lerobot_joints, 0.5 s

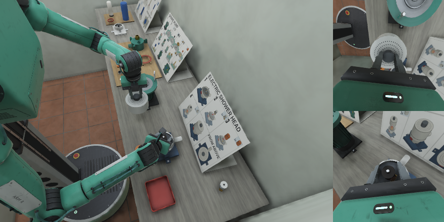R joints 0 15 -15 98 47 -52 136, 553 -123 93, 52 60 -61, 76 -65 1, 51. L joints 40 24 -61 113 -131 108 156, 456 63 223, 0 -1 -100, 100 -8 0, 33. Torso joints 844. Base. Camera 423 -547 915, 18 57 -81, 96 -26 3
{"right_j1.pos": -0.4, "right_j2.pos": 14.9, "right_j3.pos": -14.9, "right_j4.pos": 98.4, "right_j5.pos": 47.2, "right_j6.pos": -51.6, "right_j7.pos": 136.0, "right_grip.pos": 46, "left_j1.pos": 40.3, "left_j2.pos": 23.5, "left_j3.pos": -60.6, "left_j4.pos": 113.1, "left_j5.pos": -131.0, "left_j6.pos": 108.3, "left_j7.pos": 156.0, "left_grip.pos": 30, "t1.pos": 844.0, "forward.pos": 0.0, "left.pos": 0.0, "turn_left.pos": 0.0}

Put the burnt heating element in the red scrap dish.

{"right_j1.pos": -0.4, "right_j2.pos": 14.8, "right_j3.pos": -15.0, "right_j4.pos": 98.4, "right_j5.pos": 47.1, "right_j6.pos": -51.7, "right_j7.pos": 136.1, "right_grip.pos": 1, "left_j1.pos": 40.3, "left_j2.pos": 23.5, "left_j3.pos": -60.6, "left_j4.pos": 113.1, "left_j5.pos": -131.0, "left_j6.pos": 108.3, "left_j7.pos": 156.0, "left_grip.pos": 0, "t1.pos": 844.0, "forward.pos": 0.0, "left.pos": 0.0, "turn_left.pos": 0.0}
